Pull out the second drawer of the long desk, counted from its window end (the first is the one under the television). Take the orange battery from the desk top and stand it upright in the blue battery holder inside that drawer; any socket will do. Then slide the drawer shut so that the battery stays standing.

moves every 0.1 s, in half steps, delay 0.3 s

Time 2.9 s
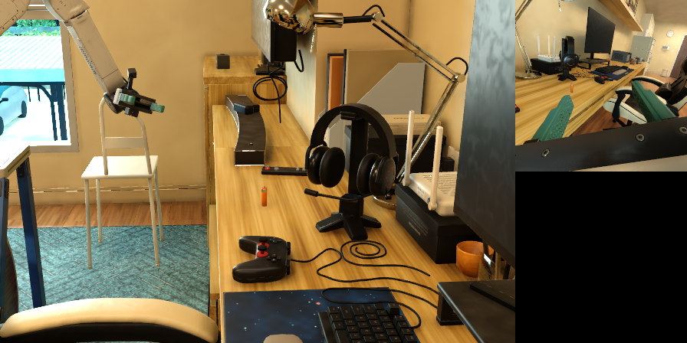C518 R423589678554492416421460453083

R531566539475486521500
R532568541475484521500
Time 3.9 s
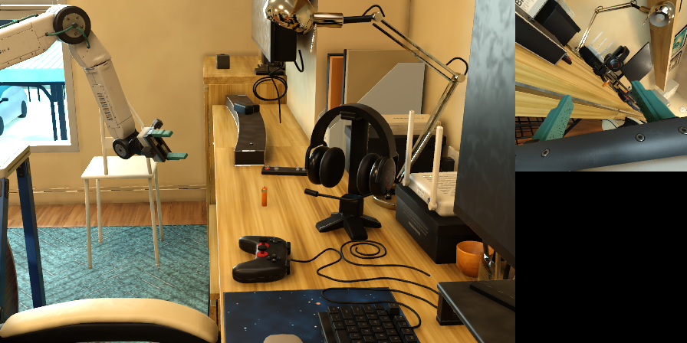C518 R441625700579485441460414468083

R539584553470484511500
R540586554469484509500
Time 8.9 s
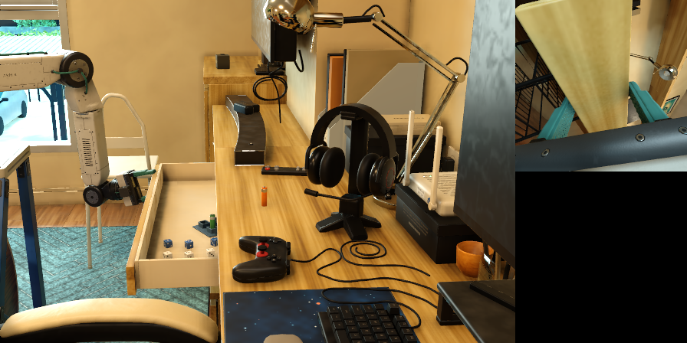C518 R418660716592476470476403504073

R410494502
R429494503
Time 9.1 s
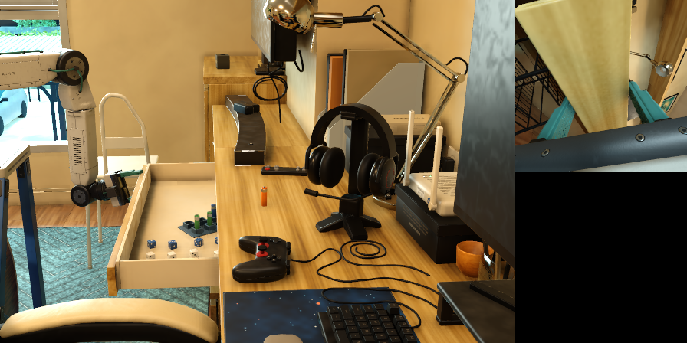C518 R407660715592476469476403504073

R450494504
R473494507
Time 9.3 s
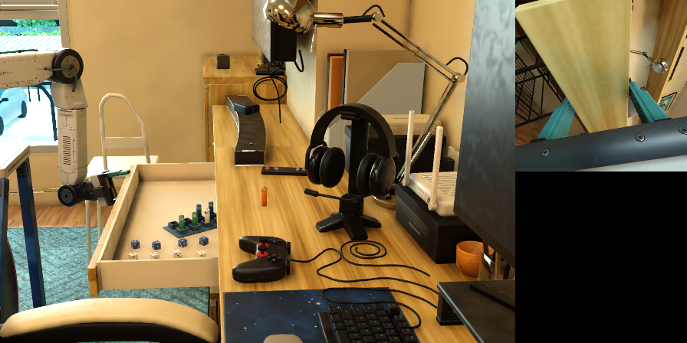C518 R397660714592476469476403504073

hold
hold
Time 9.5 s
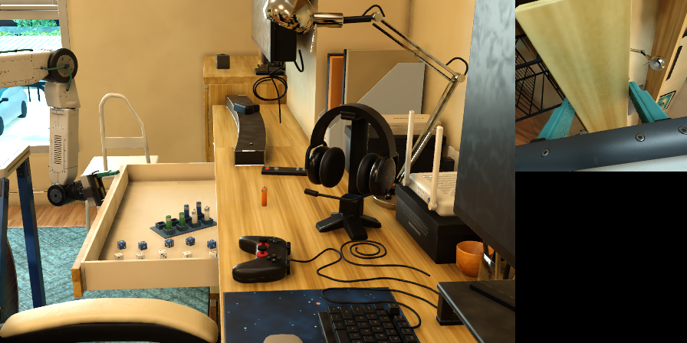C518 R390660714592476469476403504073

R494494508491502499519
hold
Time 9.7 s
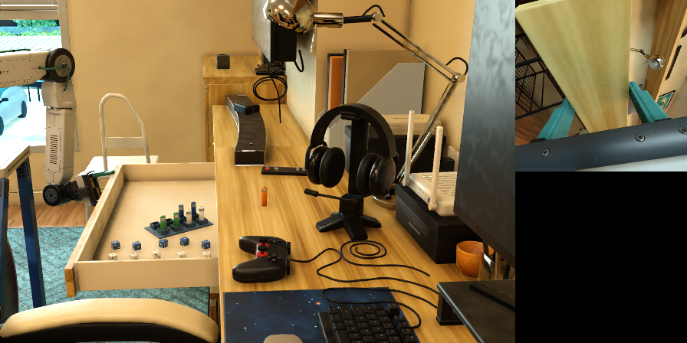C518 R387660714592476469476403504073

hold
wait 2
R499502502
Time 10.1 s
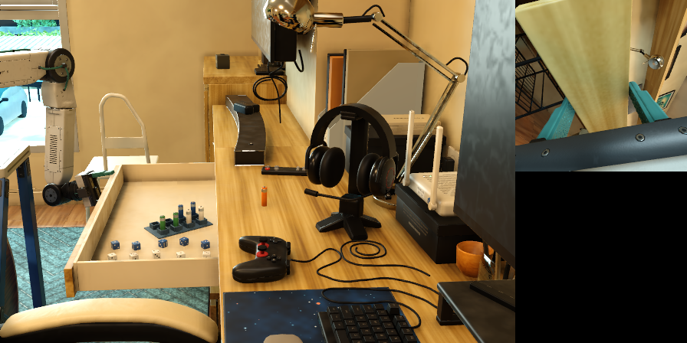C518 R387660714592476469476403504073

R496504502
R482510504
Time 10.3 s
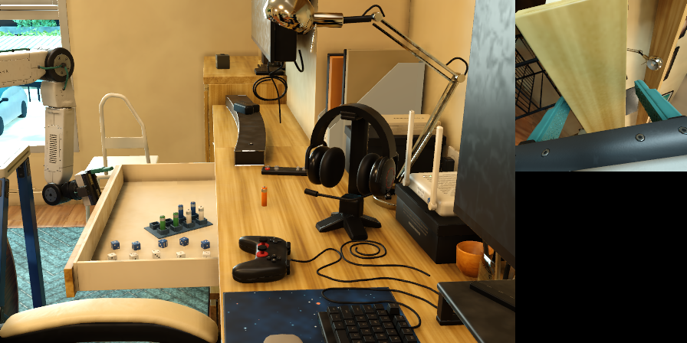C518 R386659715592475469476403505092

R464514506
R448502504500502507500
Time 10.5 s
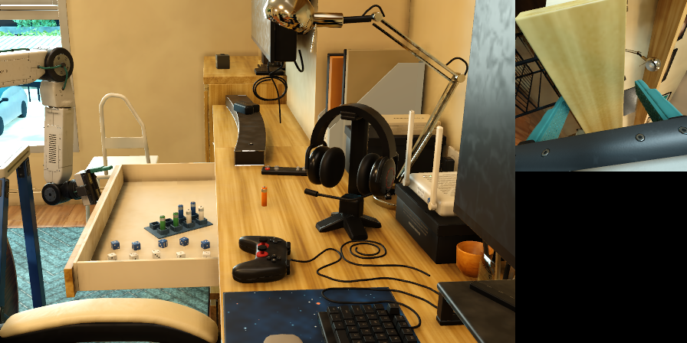C518 R386659715592475469476403507092

R446482496502504514500
R467450481509508521500
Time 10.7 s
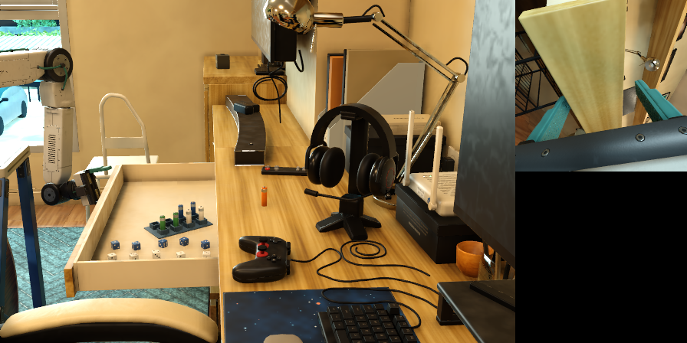C518 R385660715592474469476403508092

R492424467513512527500
R501412461517514527500
